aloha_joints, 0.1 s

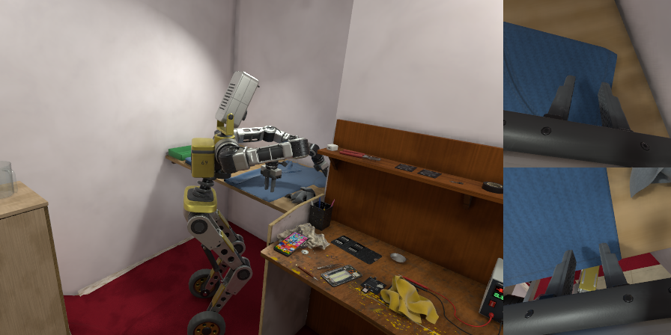R joints 108 18 -108 124 -82 71 -111, 288 -27 877, 0 0 -100, 54 -84 0, 32. L joints 94 16 -110 55 75 -52 54, 703 148 882, 59 6 -81, 9 -100 0, 32. Torso joints 343. Base. Camera -106 -1462 1492, 19 93 -32, 98 -18 6
[1.642, 0.283, -1.923, 0.955, 1.302, -0.909, 0.950, 0.29, 1.881, 0.320, -1.885, 2.170, -1.436, 1.231, -1.933, 0.29, 0.343, 0.000, 0.000, 0.000]

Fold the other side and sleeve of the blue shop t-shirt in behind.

[1.579, 0.195, -1.916, 0.793, 1.294, -0.832, 0.897, 0.29, 1.870, 0.392, -1.929, 2.226, -1.496, 1.213, -1.977, 0.29, 0.344, 0.000, 0.000, 0.000]
